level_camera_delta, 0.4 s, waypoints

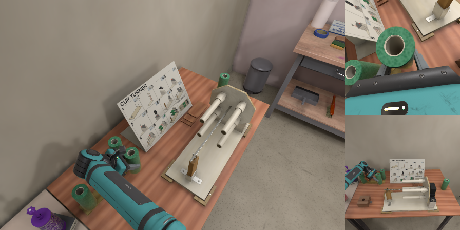R -158 827 450, 54 71 45, 64 0 -77, 53. Base. Camera 948, 1 76 65, 100 -2 0

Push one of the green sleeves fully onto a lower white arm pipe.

R541475506529539510499 B500500500
